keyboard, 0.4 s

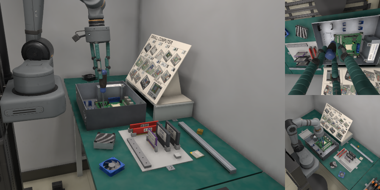R -161 281 979, 10 99 -7, -85 12 52, 37. Base. Camera 491, 2 35 94, 100 -5 0

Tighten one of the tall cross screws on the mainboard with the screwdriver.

> d4 w2 e48 j2 x36
